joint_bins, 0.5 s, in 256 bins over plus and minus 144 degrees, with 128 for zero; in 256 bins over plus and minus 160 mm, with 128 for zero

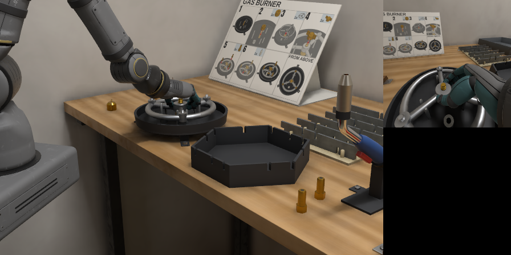R joints 64 15 22 137 154 27 -112, 435 -233 912, 66 26 -70, 37 -93 0, 29, tips 12 17 104, 17 59 105, 4 59 105. Torso joints 523. Base. Camera -659 -649 1255, 89 32 -33, 33 -94 -2

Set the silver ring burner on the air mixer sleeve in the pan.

128 128 128 128 128 128 128 126 126 103 135 128 148 133 127 141 131 128 128 128 128
